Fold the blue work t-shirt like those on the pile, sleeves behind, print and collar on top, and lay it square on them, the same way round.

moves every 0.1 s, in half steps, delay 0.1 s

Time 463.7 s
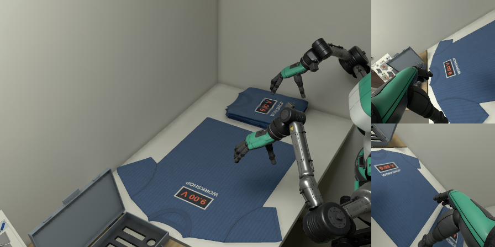C534 R589728634500600500404499529096t515488623i521606624m504606625r487607622l472604602e665719681 L546739547499600500596501471096t515512623i521394624m504394625r487393622l472396602e583727463

hold
B502504495
B507515483
B514530468
B520543454
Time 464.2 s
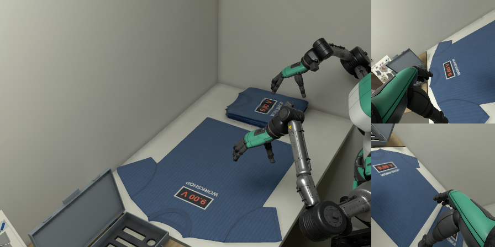C534 R590728635499600500405499532096t515488623i521606624m504606625r487607622l472604602e666719679 L544738549499600500595501468096t515512623i521394624m504394625r487393622l472396602e580727462

B524550445
B525552442
R500500502 B524549446
B520541454
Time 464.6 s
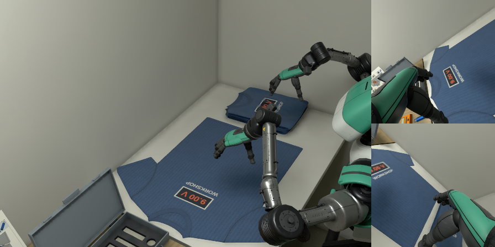C534 R586728629500600501411499546096t515488623i521606624m504606625r487607622l472604602e670719664 L528739552500600500589500454096t515512623i521394624m504394625r487393622l472396602e553727462

B514529467
B506514484
hold
hold
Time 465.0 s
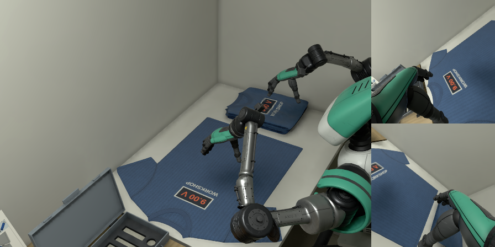C534 R584728628500600501415500553096t515488623i521606624m504606625r487607622l472604602e671719654 L520739555500600500585500447096t515512623i521394624m504394625r487393622l472396602e534728465

hold
L498500498
hold
hold
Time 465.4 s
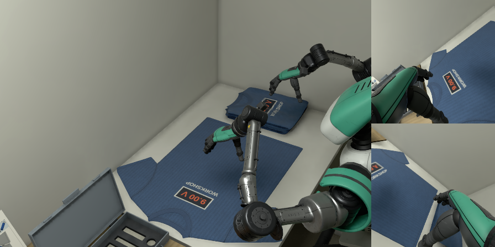C534 R585728629500600501415499553096t515488623i521606624m504606625r487607622l472604602e671719654 L521739556499600500585500447096t515512623i521394624m504394625r487393622l472396602e535727465

hold
hold
hold
hold
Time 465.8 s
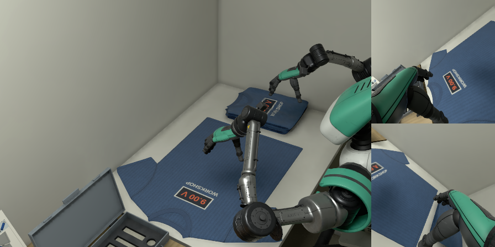C534 R585728629500600501415499553096t515488623i521606624m504606625r487607622l472604602e671719654 L521738556499600500585501447096t515512623i521394624m504394625r487393622l472396602e535727465

R495506505t500501500r500498500l500498501 L492506499t500499500r500503500l500502501
R490514514t500507502i500497501m500498500r500496500 L486512500t500493502i500503501m500502500r500504500l500503502
R481524521t500501501i500498501r500498500l500499500 L476520504t500499501i500502501r500502500l500501500
R474532528t500507502i500498501r500497500l500498501 L466524505t500493502i500502501r500503500l500502501
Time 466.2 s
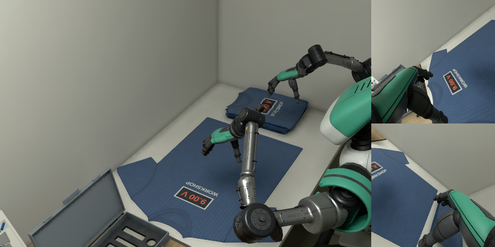C534 R584730630500600501415499553096t515492624i521604625m504605625r488604622l472602603e671720654 L519740556499600500585500447096t515508624i521396625m504395625r488397622l472398603e535728464

R467540536t500513502i500495501m500497500 L456534505t500487502i500505501m500503500r500502500
R462548542t500503500i500496500m500495500r500497500l500499501 L450540504t500497500m500505500r500503500l500501500
R457554547t500497499i500499500m500499500l500499501 L444544505t500499500i500501500m500502500
R456556552t500502500i500496500m500498500r500497500l500497501 L440546505t500492500i500505501m500504500r500503500
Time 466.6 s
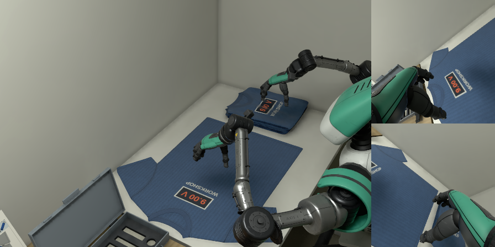C534 R576739638500600500415500553087t515499625i521599626m504601625r488601622l472601604e670723655 L510748557500600500585500447086t515501625i521401626m504399625r488399622l473403606e535731464

R454558552t500499499i500498500m500498500r500498500l500499500 L440550505t500502500i500499500m500501500l499498499
R454558552t500503500m500498500r500497500l500498501 L440550505t500496500i500503500m500503500r500503500l499499499
R453558550t500512501i500494501m500495500e486510504 L438548506502500500500t500505498i500499499m500502500
R453556550t500501500i500498500r500497500l500497502 L438548508t500502500i500499500r500503500l499499500
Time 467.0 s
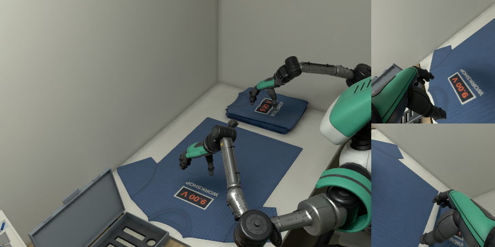C534 R567751649500600500415500553084t515499625i521597626m504599625r488598622l472599605e667727656 L498758558500600500584500446081t515498626i521403626m504402625r488403622l473406607e534736464

R454556552t500502500i500498500m500499500 L440548505t500488500i500506501m500506500e496510511
R454558552t500495499i500502499m500498500r500498500l500501500 L440548505t500499499i500503499m500504500r500503500l500499500
R454558552t500500499i500501500r500498500l501498501 L440546505i500501499
R454556552t500509500i500496500m500496500r500497500l501497501 L440548507t500505499i500500499m500502500r500502500l500502501
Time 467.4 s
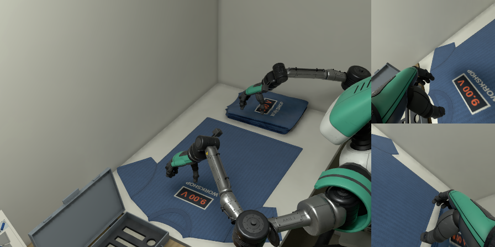C534 R557763660501600500415500553078t515502625i521594626m504595625r488595622l472597606e662729657 L485768560500600500584500446074t515495625i521407626m504406625r488406621l472405607e533738466

R453558550t500499500i500499500m500499500 L438548508t500496500
R451558550t500507500i500495500m500496500r500497500l500498501 L438550506t500489501i500505501m500503500r500503500l500501501
R452556552500502502500t500497499i500499500m500498500 L438548506t500499500i500503500
R452556552t500502500i500499500r500497500l500498501e452510493 L440548505t500497500i500503500m500502500r500503500l500502501
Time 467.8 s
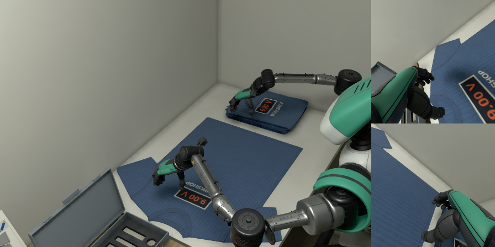C534 R548775671501600500415500553069t515507625i521591626m504592625r488591622l473593608e654733657 L472779561500600500584499446068t515492625i521409626m504409625r488408621l473408608e532742471

R454556552t500512500i500493500m500495500l500498501 L440548507t500503499i500499499m500502500
R454554552t500501500i500497500m500496500r500497500l500497501 L440546505i500499500m500501500r500503500l500502501
R455554550t500504500m500498500 L442546505t500496500i500503500m500502500
R457550545t500495500i500500499m500498500r500497500 L446542506t500498500i500503500m500502500l500502500
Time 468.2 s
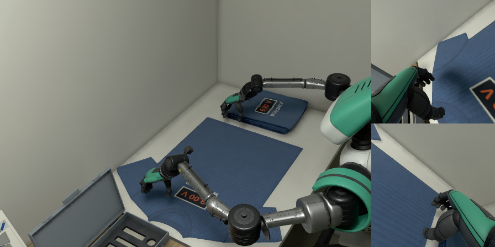C534 R538787682501600500416500554061t515512625i521586626m504588625r488588622l473590609e644736655 L460789562500600499584499446069t515494624i521409625m504411625r488412621l472409609e531745479

R464542538i500499500l500499500 L454536505502500502500t500499500i500499500m499500500r500502500l500502500
R469532531t500498499m500497500r500498500l500497500 L462530504t500494500i500502500m500502500r500503500l500503500
R477522522t500502499i500498500m500499500 L472522502t500499500
R484516515t500510500i500495500m500499500 L480514503i500504500m500504500l500501500
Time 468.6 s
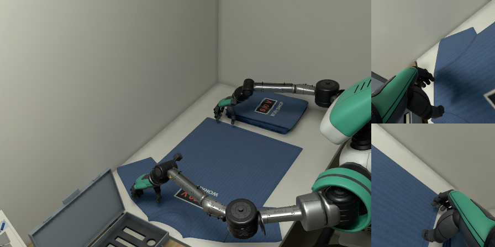C534 R531796690500600500416500554062t515509624i521586626m504585625r488586622l473587609e633741652 L450796564500600500584500446061t515489624i521412625m504413625r488414621l473413609e530748488

R491508509t500502500i500499500m500499500 L490506502t500496500m500502500
Rt500497500 Lt500501500i500502500
hold
hold
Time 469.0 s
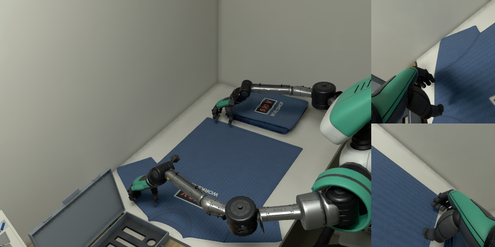C534 R530798692500600500416500554058t515511624i521584626m504584625r488585622l473586609e630743650 L449798564500600500584500446058t515488624i521415625m504415625r488415621l473413609e530749491

hold
Lt500501500
hold
R500496500
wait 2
R500500498
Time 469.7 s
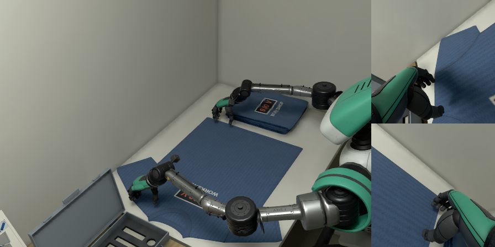C534 R530797692500600500416500554060t515510624i521584626m504584625r488585622l473586609e630743650 L449798564500600500584500446060t515490624i521416625m504415625r488415621l473413609e530749491

hold
R500502500 L500502500
R502506502 L502506502
R502510502 L503508504
R502510502 L503510504
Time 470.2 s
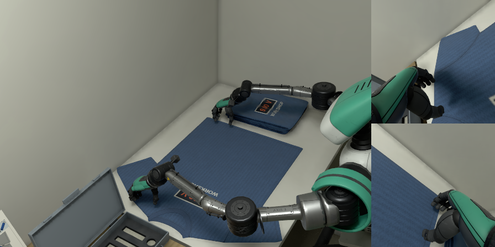C534 R530798692500600500416500554060t515510624i521584626m504584625r488585622l473586609e630743650 L449799564500600500584500446060t515490624i521416625m504415625r488415621l473413609e530749491

R502510502 L503510504500498498500
R502510500 L503510504
R500512500498500500500 L503510504
R500512502 L502512502
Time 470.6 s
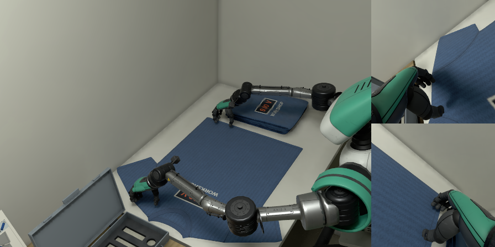C534 R530801692500600500416500554060t515510624i521584626m504584625r488585622l473586609e630744650 L449801565501600500585499447060t515490624i521416625m504415625r488415621l473413609e530750492

R500512500 L502512502
R502510500 L502510502
R502510500 L500508500e498498498
R502510502e500500500 L500510500e498498498
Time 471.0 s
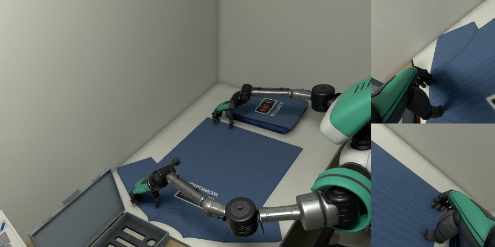C534 R530803692500600499416500554060t515510624i521584626m504584625r488585622l473586609e629745649 L450803565501600500585499447060t515490624i521416625m504415625r488415621l473413609e530751492

R500512500 L500510498
R498508500 L500510500
R502512498 L502512500
R500498500 L500498500
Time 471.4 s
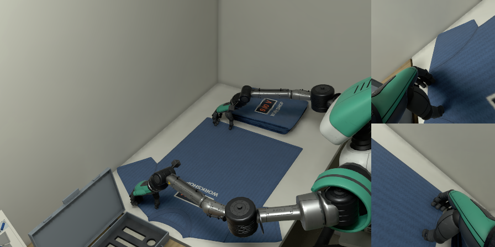C534 R530805692500600500416500554060t515510624i521584626m504584625r488585622l473586609e629746649 L449806565501600500585499447060t515490624i521416625m504415625r488415621l473413609e530751492

R500498500
hold
hold
hold
R502500500
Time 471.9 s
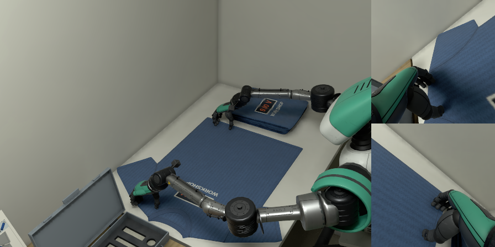C534 R530805692500600500416500554060t515510624i521584626m504584625r488585622l473586609e629746649 L449805565501600500585499447060t515490624i521416625m504415625r488415621l473413609e530751492

hold
R502502500 L502502500
R502504500 L502504500
L500506500
R500506500 L500506500
L500508502
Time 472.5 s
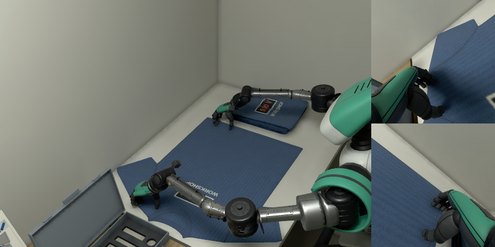C534 R530805692500600500416500554060t515510624i521584626m504584625r488585622l473586609e629746650 L449806565501600500585500447060t515490624i521416625m504415625r488415621l473413609e530752492

L500508500
R500508500m499500501 L500508500
hold
Lm500500501
Rt500501500i500499499m500499500r500499500l500499500 L500510500t500499500i500501500m500501501r500501500l500502500
Rt500504500i500499500r500494500l500495500 Lt500495500i500502500m500501500r500506500l500506500
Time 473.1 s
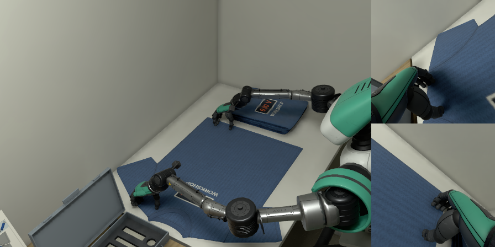C534 R530805692499600500416499554060t515510624i521584625m504584625r488585622l473586609e629746649 L449806565500600501585500447060t515491624i521416625m504416625r488415621l473414609e530752492

R502510500t501510500i500496500m500497500r500493500l500495500 Lt501488500i500506500m500503500
Rt501516499i500493500m500496500l500496500 Lt501482498i500509499m500505499r500505500
Ri500493500m500495500r500497500l500498500 L500508500t501484498i500509499m500505499r500503500l500502500
Rt500511498i500493499m500494499r500496500l500496500 Li500507500m500506500r500505500l500505500
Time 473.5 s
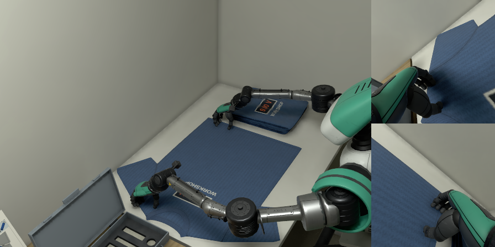C534 R530805692499600500416499554045t516520624i521579625m504581625r488579622l473581609e629746649 L449806565500600501585500447042t516479624i521423625m504420624r488421622l473420609e530752492

R500508502t500505499i500495500m500495500r500495500l500495500 L500508500t500497500r500506500l500506500
Rt500501500i500497500 Lt499501500i500502500r500504500l500503500
Rt500495501i500501500m500500501r500501500l500501500 Lt499506501i500498500m500499500r500499500l500498500
Rt499490501i500503500m500502501r500505500l500505500 Lt499510501i500495500m500497500r500495500l500495500
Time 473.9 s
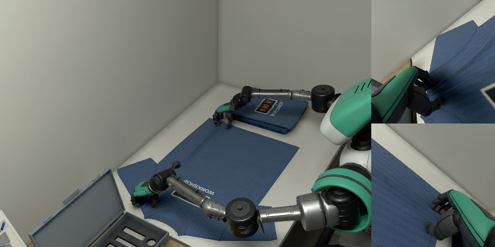C534 R530806692499600500416499554035t516525623i521575625m504576625r488574622l473576609e629746649 L449806565500600501585501447033t516474623i521427625m504424625r488427622l473425609e530752492

Rt499490501i500504501m500503501 Lt499510502m500497501r500494500l500495500
Rt499491501m500503501 Lt500509501i500495501
R500510500t500493501m500503501 L500510500t500508501i500496501m500498501
Ri501502500m500503501
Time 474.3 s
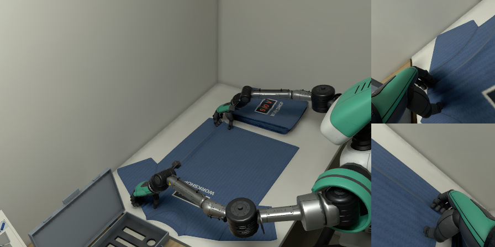C534 R530805692499600500416499554047t515516624i521578626m504577625r488579622l473581609e629746649 L449806565500600501585500447047t515483624i521422625m504422625r488421622l473419609e530752492

Rt500499500i501500500m500501501r500499500l500499500 Lt500502500i501500500m500500501r500501500l500501500
R500510502t500505500i500497500m500499500r500494500l500494500 Lt501495500i500502500m500501500r500506500l500506500
Rt501511499i500494500m500498500 L500510500t501488498i500505499m500502499
Rt501516498i500492499m500496500r500495500 Lt501482497i500508499m500504499
Rt501513498i500493499r500497500l500497500 Lt501484497i500508499m500504499r500503500l500502500
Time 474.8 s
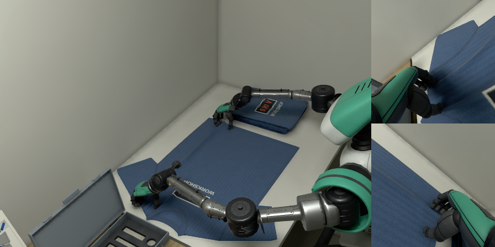C534 R530805692499600500416500554044t515518624i521576626m504577625r488574622l472576609e629746649 L450806565500600501585500447044t515482624i521423625m504423625r488425622l472424609e530752492

Rt500507499i500495499m500496500r500496500l500496500 Lt501490498i500507499m500504500r500503500l500503500
R502508500t500502500i500497500m500497500r500496500l500495500 Lt500497500m500503500r500504500l500504500
Rt500499500l500498500 Lt500501501i500502500m500503501r500504500l500504500
Rt499495501i500501500m500500501r500502500l500502500 L500510498t499504502r500504500l500503500
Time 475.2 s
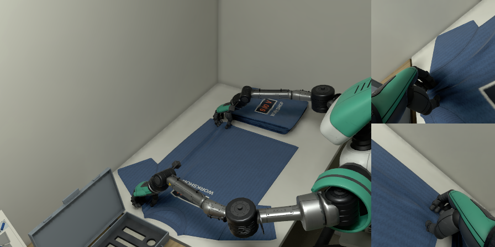C534 R530806692499600500416499554027t516529623i521570625m504572625r488569622l472571609e629746649 L449806566500600501585500447023t516467622i521431624m504428624r488429622l472428609e530752492

Rt499492501i500503500m500502500r500505500l500505500 Lt499504501i500500501l500503500
R502510500t499494501i500501500m500500501r500503500l500502500 Li500500501r500502500
Ri500501501 Lt500503501l500501500
Rt500498501i500501501m500500501r500499500 Lt500505502i500499501r500497500l500497500
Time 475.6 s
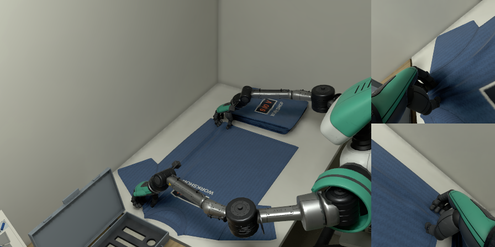C534 R530806692499600500416499554032t515524624i521571625m504572625r488572622l472574609e629746649 L449806566500600501585501447025t515470623i521432625m504430625r488433622l472432609e530752492

Rt500500501r500495500l500496500 Lt500505502m500501501
Rt501511498i500495499m500497499r500494500l500495500 Lt499505501l500497500
Rt502519495i500490498m500494499 Lt499505500
Rt501519495i500490498m500494499r500497500l500497500 Lt499503500i500501500m500503500r500501500l500501500
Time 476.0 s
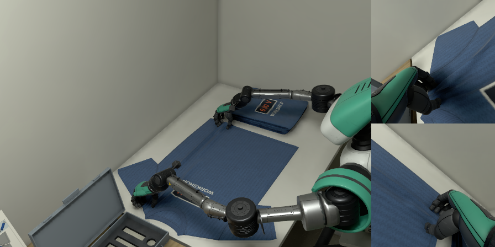C534 R530805692499600500416499554030t515526624i521570625m504571625r488568622l472570609e629746649 L449806566500600501585501447027t515473624i521431625m504430625r488431622l472429609e530752492

Rt501513496i500492498m500495499r500498500l500497500 L502510498
Rt500505499m500497500r500497500l500496500 L502510498t500499500i500501500m500501500r500503500l500503500
Rt500498501i500499500m500499501r500497500 Lt501494499i500504499r500506500l500506500
Rt499495502i500500501r500497500l500497500 Lt501489498i500506499m500501500
